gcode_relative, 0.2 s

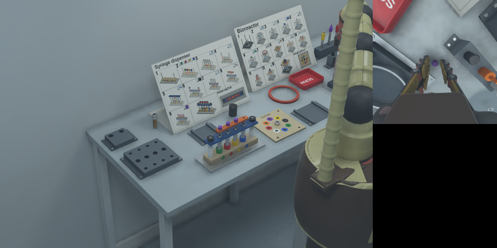R 596 -576 23, -1 0 -100, 73 -68 -1, 28. Base. Camera -959 1381 1460, 66 -45 -59, -57 -82 -1

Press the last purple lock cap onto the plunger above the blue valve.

G91 G1 X0.3 Y0.1 Z-0.5 A0.0 B0.0 C0.0 S0.4
